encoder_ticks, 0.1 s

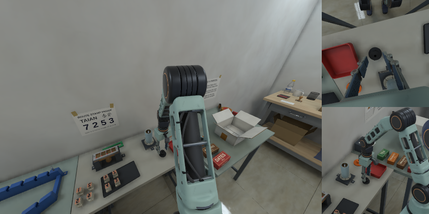R joints 10 29 -1 114 2 38 -22, 465 -77 915, 0 1 -100, -18 98 1, 52. Torso joints 380. Base. Camera 5 104 1541, 81 -30 -50, -34 -94 0
2162,2377,2041,3342,2066,2478,1798,52,380,0,0,2048

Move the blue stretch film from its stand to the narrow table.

2153,2335,2040,3302,2064,2562,1810,78,380,0,0,2048
